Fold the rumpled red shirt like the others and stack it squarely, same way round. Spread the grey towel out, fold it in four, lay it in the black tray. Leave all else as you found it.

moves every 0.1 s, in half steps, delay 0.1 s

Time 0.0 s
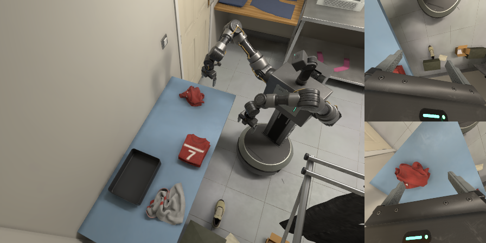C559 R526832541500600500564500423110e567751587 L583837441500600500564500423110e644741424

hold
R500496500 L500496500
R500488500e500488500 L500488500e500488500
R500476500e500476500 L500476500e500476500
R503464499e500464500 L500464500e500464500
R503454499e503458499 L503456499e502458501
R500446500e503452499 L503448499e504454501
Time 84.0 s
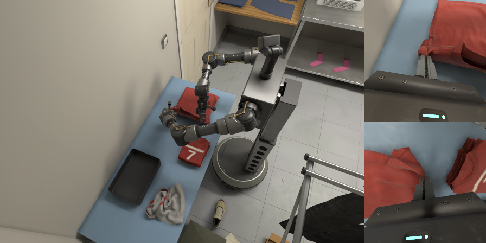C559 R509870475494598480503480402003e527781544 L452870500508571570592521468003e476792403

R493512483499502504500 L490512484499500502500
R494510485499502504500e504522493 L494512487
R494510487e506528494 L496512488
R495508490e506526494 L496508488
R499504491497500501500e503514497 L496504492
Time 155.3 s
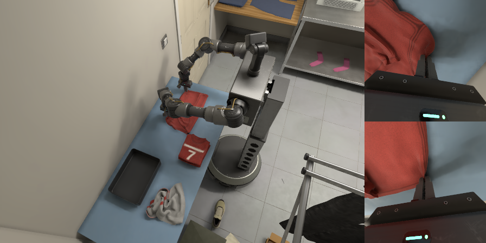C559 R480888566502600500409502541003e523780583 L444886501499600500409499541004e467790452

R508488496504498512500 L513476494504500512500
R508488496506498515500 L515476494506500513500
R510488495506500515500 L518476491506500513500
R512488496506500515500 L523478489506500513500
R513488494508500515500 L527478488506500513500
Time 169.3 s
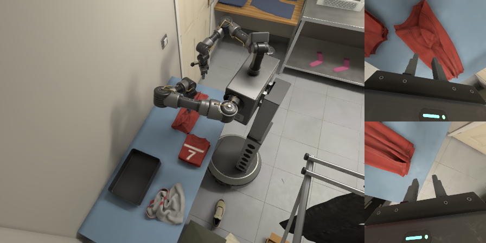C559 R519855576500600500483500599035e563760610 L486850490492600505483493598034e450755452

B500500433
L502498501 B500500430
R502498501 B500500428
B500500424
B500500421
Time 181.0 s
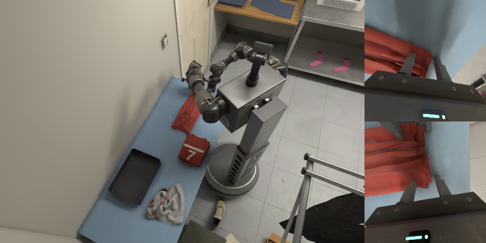C559 R524888550473596503539509592047e589792578 L500888560512598486541508591048e499790514

R499504502 L501506498
R497504501 L501506498
R498504499502500501495 L498506499500500500494
R497504497 L497506497
R497504497500500500492 L497506495498500499489
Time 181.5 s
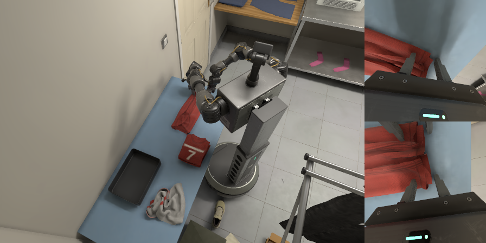C559 R523889550473596503539508592043e588792577 L500889560512598486541508591045e500791513

R494504498 L496506492
R495504496500500500493 L496506492499498502492
R493504496 L495506490
R496502494500500500496 L494506492500500500496
R496504494 L496506492
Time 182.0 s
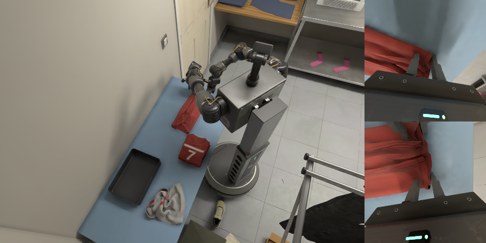C559 R522889549472596503539508592026e588793577 L499889559512598486540508591026e498790513

R497504497500500500494 L497506495498500499494
R497504497 L497506495
R498506499500500500494 L499506496500500500495
R499506497
R499506497501500498495 L499506496501500498494
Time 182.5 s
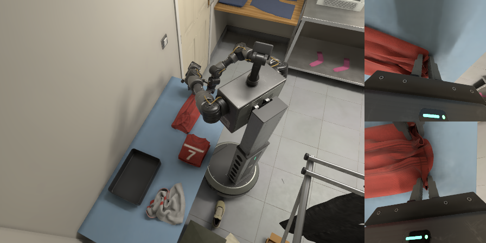C559 R522889548472596503539509592014e587793576 L499889558512598486541509591015e496790513

R497506497 L497506495
R499506497500500500497 L497508495501500498497
R499506497 L497506495
R499506497 L497506495
R497506495 L498506493
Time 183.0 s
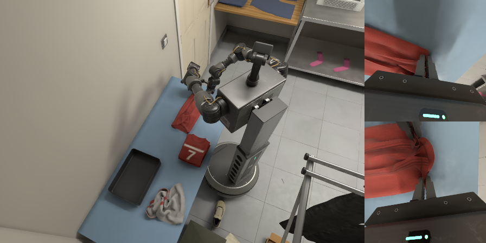C559 R521889547472596503539509592006e586793576 L498889557512598486541508591005e493789512

hold
R497506497 L497506495498500499490
hold
hold
hold
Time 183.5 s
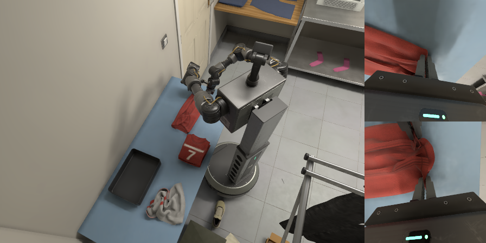C559 R521889546472596503539509592006e586793576 L498889556512598486541508591004e492789512

R500506500
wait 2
L496506501500500500500
R500504500499500497500 L492504504
R501500498497500497500 L490500505502500501500
R501498498 L487498506
R501492498497500497490 L485492506504500501500
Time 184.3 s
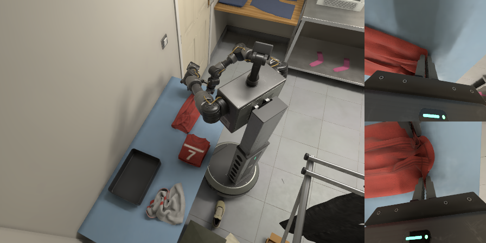C559 R521888546473596502539509592006e586793576 L497889557512598486541508591004e492789512

R501486498 L484486503
R499480496496498499500 L483478501
R501476492494498498500 L484476497503500499500
R501470492494500498500 L485470493505500497500
R497464489494500498500 L485464489507498498500
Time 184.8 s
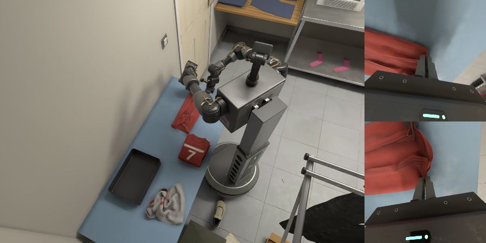C559 R521885545475597499539511592005e585791576 L493885557512599488541506591004e487785511

R494454481492500497500 L482452484509498497500
R490444473492498499500 L482442477510500495500
R487440468492498499500 L480438472510500495500
R485438463492498499500 L479438468510498495500
R482440458492500499500 L478440463511498493500
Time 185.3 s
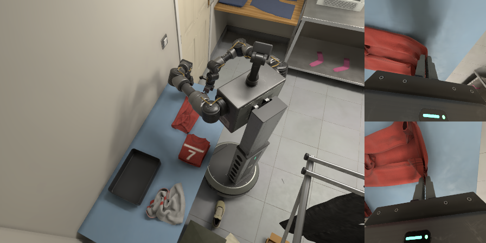C559 R519872540475597493538517591005e584784578 L489873553514599496541498591004e466775503

R481444456492498499500 L480444460511500493500
R478448453492498499500 L478448453511500493500
R477452448490498499500 L477452448513498494500
R476460446492500499500 L478460444511498493500
R476468446492500499500 L478468444510500495500e445476429
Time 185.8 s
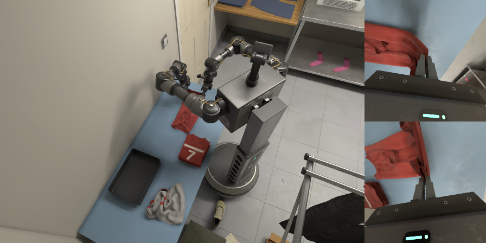C559 R514858529476596485537523590005e577777575 L483859542519598506539487591004e447766486

R478474446494500500500 L477474448510500495500e451480431
R477478448494498500500 L477480448510500495500e452492427
R478484451496498501500 L478484451510498495500e459498425
R478486453496500501500 L480486451508498496500
R481490456496500501500 L481490456508500496500
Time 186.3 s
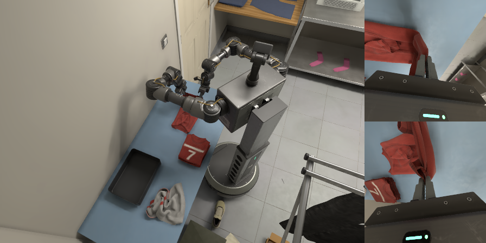C559 R509852515476595480537528589005e569774569 L478852529523596515538477590004e435763468

R483494461496500501500 L485494461506500496500
R487496468 L487496468505500497500
R489496475497500501500 L489496475
R494498485 L494498485503500499500
L497500495
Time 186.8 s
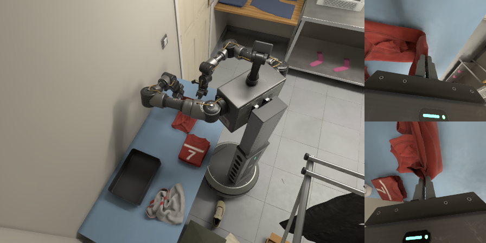C559 R504850506476595478537530588005e563774564 L474850519525595520537472589004e429763455

hold
R502500501
hold
hold
hold
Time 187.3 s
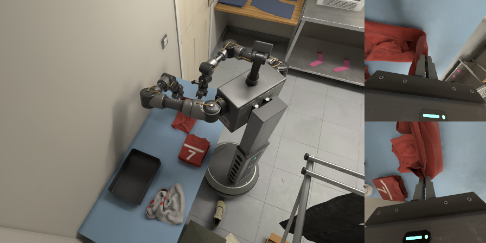C559 R504850505476594478537530588005e563774564 L473850519526595520537471589004e429763454

hold
R501500503 L501498503 B500500502
R503500503 L503498505 B500500505
R505500504500502500500 L504500508500502500500 B500500509
R504500506 L508500509502504501500 B500500512
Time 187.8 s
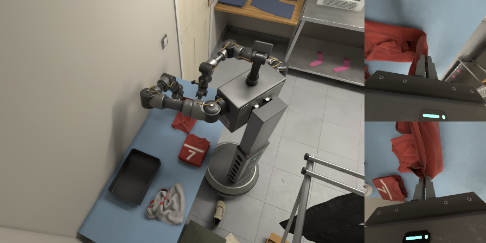C559 R504850505476594477536530588005e562774564 L473850518525595520536471589004e429763453

R506500508500504500500 L509500511502504501500 B500500515
R509500511498504499500 L511500516500504500500 B500500518
R514500515498506499500 L514500521500506500500 B500500520
R515500520500508500500 L518500527500506500500 B500500521
R516500522500508500500 L522498530500508500500 B500500521
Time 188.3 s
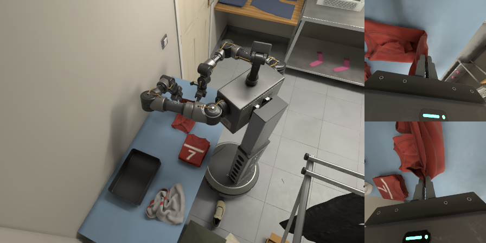C559 R502850503477594477534531589005e557775565 L471850515525595521534471589004e430763449

R518498523500508500500 L523498533500508500500 B500500521
R519498525500508500500 L520500534502508501500 B500500521
R520500523500508500500 L520500534502508501500 B500500520
R518500523500508500500 L521500532500508500500 B500500519
R516500522500508500500 L522500530500508500500 B500500516
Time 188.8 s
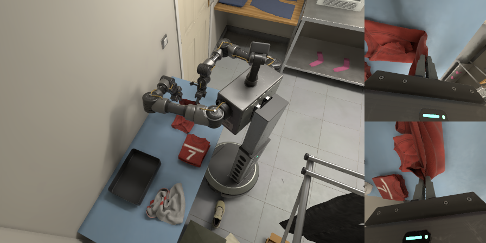C559 R502850503477594477534530589005e553775568 L471850515525595522533471590004e433764446

R514500521500508500500 L520500530500508500500 B500500513
R515500520498506499500 L518498527501508498500 B500500510
R513500517498506499500 L513498523 B500500506
R511500512 L511500518502504501500
R510500509500504500500 L511500516502504501500 B500500501
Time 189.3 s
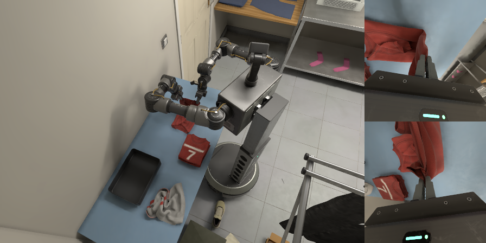C559 R503850504476594477536531588005e552775571 L472850517526594521535471589004e436764447

R508500509 L511500512 B500500502
R504500506500502500500 L506498508500502500500 B500500503
R503500503500502500500 L504498508 B500500505
R503498503 L504498508500502500500 B500500507
R504498506500502500500 L506500508 B500500508
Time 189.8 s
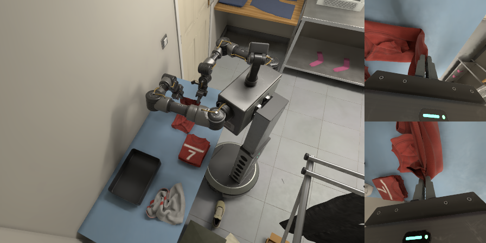C559 R504850505476594477536530588005e552775572 L473850519525595521536471589004e437764449

R506500508499502502500 L508500509500502500500 B500500509
R508500509499504502500 L509500511500504500500 B500500511
R509500511500504500500 L510500516e509490518 B500500512
R509500511500504500500 L511500518502504501500e508492520 B500500513
R510500514500506500500 L513500519502506501500 B500500514
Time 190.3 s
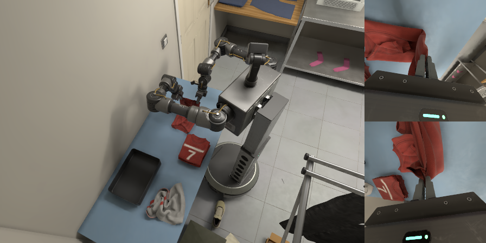C559 R503850504476594477535531588005e549775573 L472850517525595521535471589004e439763447

R512500515500506500500 L515498520500506500500 B500500515
R513500517500506500500 L516498522500506500500 B500500515
R515500518500506500500 L517500525500506500500 B500500516
R515500518500506500500 L518500527500506500500 B500500516
R515500520500506500500 L516500527500506500500 B500500517
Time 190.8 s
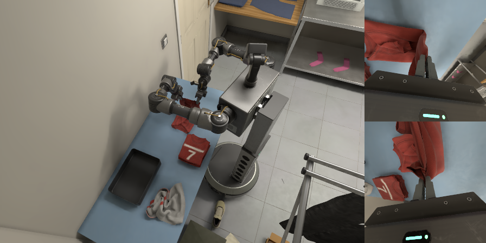C559 R503850504476594477535530589005e545775574 L472850516525595521535471589004e441763445

R515500520498506499500 L516500527500508500500 B500500517
R515500520498508499500 L518500527502508501500 B500500518
R515498520500508500500 L518500527502508501500 B500500517
R516498520500508500500 L520500530500506500500 B500500517
R516500520500508500500 L520500530500506500500 B500500517
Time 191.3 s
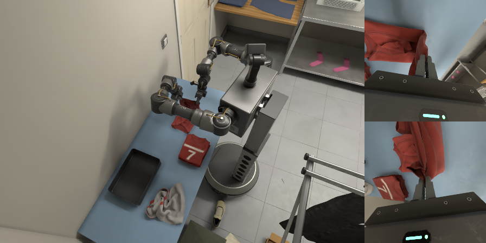C559 R503850504476594477535531589005e541776575 L471850516525595521535471589004e445763444

R515500520500506500500 L520498530501508498500 B500500517
R515500520500506500500 L518498527503508499500 B500500516
R515500520500508500500 L516500527502506501500 B500500515
R515500518500508500500 L518500527500506500500 B500500515
R515500520500506500500 L518500527500506500500 B500500514
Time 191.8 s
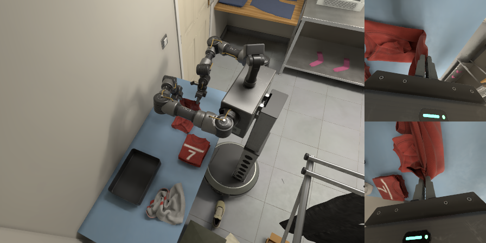C559 R503850504476594477535531589005e537775577 L472850516525594521534471589004e449763443

R515500520500506500500 L516500527500506500500 B500500513
R513500517500506500500 L515500524500506500500 B500500511
R512500515500506500500 L514498521500506500500 B500500510
R510500514500504500500 L515498520502506501500 B500500509
R511500512500504500500 L511500516502504501500 B500500508
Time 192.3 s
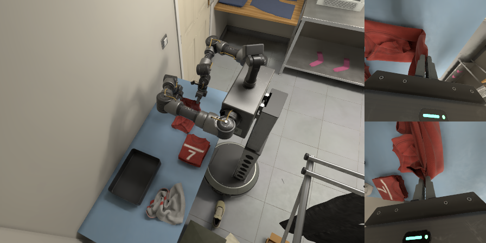C559 R503850504476594477536530588005e534775578 L472850518525595520535471589004e453763445

R509500511500504500500 L510500516500504500500 B500500507
R508498509498504499500 L508500513500504500500 B500500505
R506498508e508492507 L507498511 B500500503
R506500506500502500500 L508500509500502500500 B500500502
R505500504 L506500508
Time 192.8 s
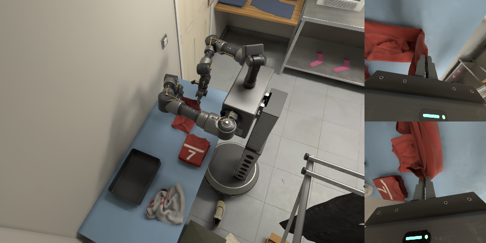C559 R504850506476594477536531588005e534775579 L473850519525595520536471589004e456763446

R504500501500502500500 L504500506500502500500
R501500503 L503500503
R501500503
hold
L500498500
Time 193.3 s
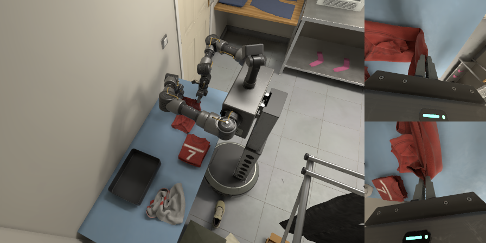C559 R505850506476594478537530588005e534774580 L474850520526595520537471588004e457763447

hold
hold
L500500500
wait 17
R498500493502500501500 L498500493
R494500485504500499500 L494500485
R490502480504500499500 L490500480503500499500
R489502475507500498500e461476464 L489502475
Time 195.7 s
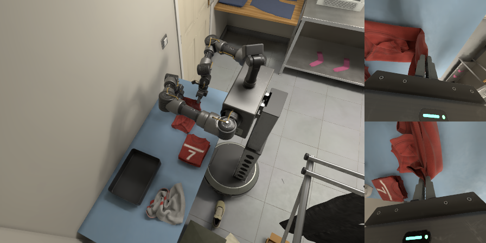C559 R504850505476595479537529588005e532774578 L474850519525595520537471588004e456763446

R489504471509500499500e452466448 L488504473503500497500
R487504470509502499500e452468442 L487506470
R486508466509502499500 L484508465504498499500
R485510463511500497500e451478431 L485510463504498499500
R483512463511500497500e454474424 L483512463505498497500
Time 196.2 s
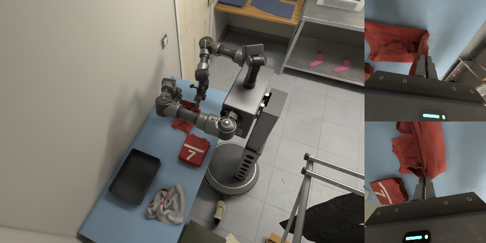C559 R501852498477596486538523590005e521768566 L470852512527594522537469588004e452765438

R482512460513500498500e454476422 L482514460
R482516460514502496500e457478414 L482518458505500497500
R482518458514502496500e459474406 L482520458505500497500
R482526458515502494500 L482526458505500497500
R480530458516500495500 L480530458505500497500
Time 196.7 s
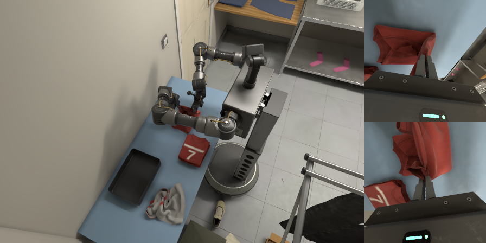C559 R496856488479598497540511591005e510762545 L466856502528592526535465587004e447768426

R482536460516502495500 L482538458505500497500
R483538463516502495500 L483540461505500497500
R486540466515502494500 L486540466505500497500
R487538470514500496500 L487538470505498497500
R488536473509500499500 L487536475505498497500
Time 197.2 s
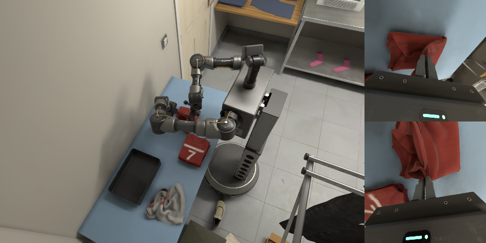C559 R492865478485598511541496591005e505767523 L461865492530591530535461585004e445775415

R490534478506500500500 L490534478507500498500
R492534480 L492534480
R493532483502500501500e504536474 L493532483504500499500
R492530485502500501500e507544485 L494530485504498499500
R496528488502500501500e509552490 L496528488505498497500
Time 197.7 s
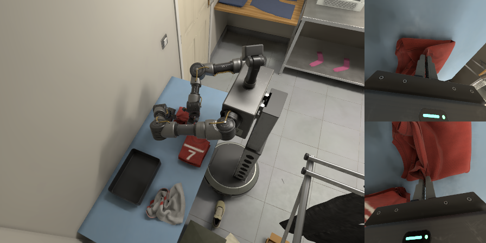C559 R489874472486598516541491591005e505775513 L459874486531589534534457584004e445781409

R495526490e510552495 L497524491
R496524494502500501500e509544490 L496520492503500499500
R499520496502500501500e509536492 L497518495503500499500
R501514496502500501500e506524494 L497514495
R501508498e504514495
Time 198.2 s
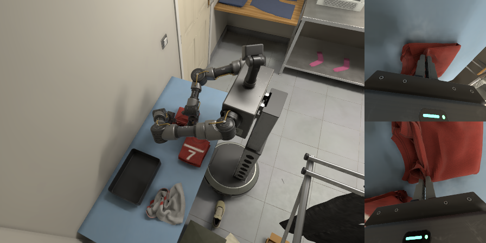C559 R488880470485597517541490591005e507786511 L458880484532587536532454583004e446785406

L500502500
hold
hold
hold
hold
